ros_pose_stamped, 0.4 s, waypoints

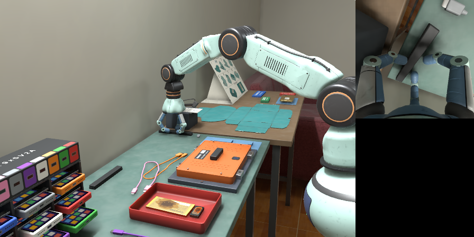R 578 -271 10, 1 -1 -100, 1 100 -1, 37, tips 0 -26 132, 23 14 133, -24 13 133. Base. Camera 43 993 445, 37 -89 -26, -93 -37 -3
pose: {position: {x: 0.5779, y: -0.2712, z: 0.0096}, orientation: {x: 0.006, y: 1.000, z: -0.007, w: 0.004}}
gripper: {position: 0.0371}
thumb: {thumb_x: 0.0000, thumb_y: -0.0256, thumb_z: 0.1324}
index: {index_x: 0.0230, index_y: 0.0137, index_z: 0.1327}
middle: {middle_x: -0.0240, middle_y: 0.0132, middle_z: 0.1325}
base: {forward: 0.0000, left: 0.0000, turn_left: 0.000}

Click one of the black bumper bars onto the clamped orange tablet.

pose: {position: {x: 0.5760, y: -0.2746, z: -0.0004}, orientation: {x: 0.009, y: 1.000, z: 0.007, w: 0.003}}
gripper: {position: 0.0258}
thumb: {thumb_x: 0.0000, thumb_y: -0.0246, thumb_z: 0.1322}
index: {index_x: 0.0155, index_y: 0.0089, index_z: 0.1328}
middle: {middle_x: -0.0168, middle_y: 0.0090, middle_z: 0.1326}
base: {forward: -0.0001, left: -0.0001, turn_left: 0.000}
